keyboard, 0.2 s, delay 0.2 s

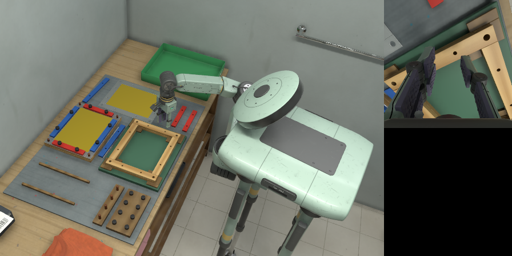R 0 1348 1318, -1 100 0, 65 0 -76, 36. Base. Camera 1457, 7 72 69, 100 -10 0

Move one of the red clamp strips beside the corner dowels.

> d23 w44 q9
